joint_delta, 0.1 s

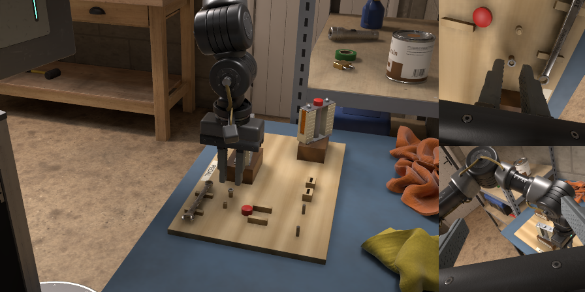R joints 102 44 -53 142 -51 -8 -36, 398 -36 497, 36 90 -23, 91 -40 -15, 110. L joints 101 8 -123 84 -59 14 -91, 568 113 58, 0 0 -100, -97 -23 0, 20. Torso joints 762. Base. Camera 963 -623 558, -44 77 -46, 87 50 1

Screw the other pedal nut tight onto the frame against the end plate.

L488499495499506485501500 B500500500
